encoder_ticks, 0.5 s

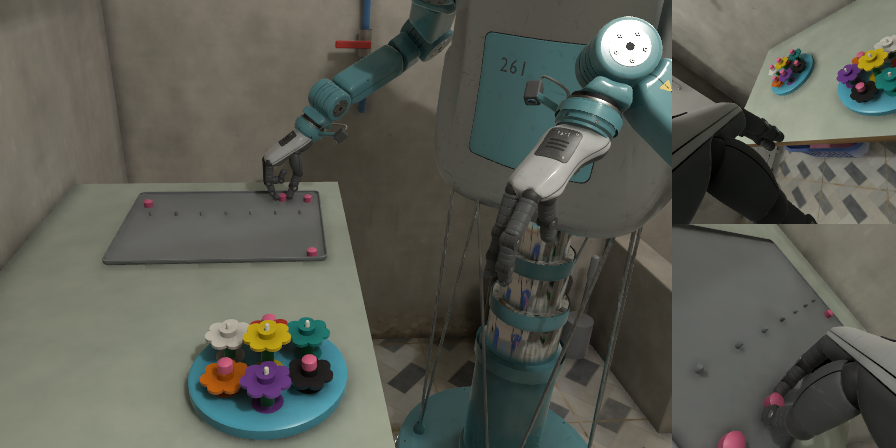R joints -57 30 31 120 22 -36 35, 189 -498 799, 1 0 -100, 87 -49 0, 4, tips 15 34 124, 15 62 125, 6 44 73. L joints 37 29 -47 139 17 -113 58, 388 132 990, 0 0 -100, -100 0 0, 96, tips 15 12 123, 21 -106 124, 4 -106 125. Torso joints 353. Base. Camera 931 357 1290, -65 -61 -44, -69 72 2
1404,2391,2396,3412,2304,1637,2449,4,15,34,124,15,62,125,6,44,73,2474,2381,1517,3630,2244,765,2712,96,15,12,123,21,-106,124,4,-106,125,353,0,0,2048

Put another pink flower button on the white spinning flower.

1440,2400,2384,3475,2284,1553,2464,0,16,46,120,17,50,121,6,44,68,2474,2381,1518,3629,2244,765,2712,96,15,12,123,21,-106,124,4,-106,125,353,0,0,2048
